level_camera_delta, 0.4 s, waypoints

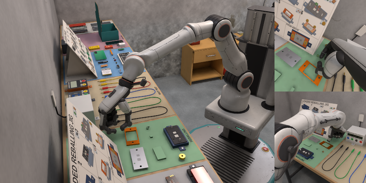R -107 690 795, 15 95 -26, -92 4 -38, 5, tips 24 47 154, 26 84 156, 9 62 105, -14 57 93, -31 56 84. Base. Camera 721, -2 53 85, 100 4 0

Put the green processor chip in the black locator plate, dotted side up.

R490512500499501501500t500501501i500501500m500500501r500500501l501499501 B500500500
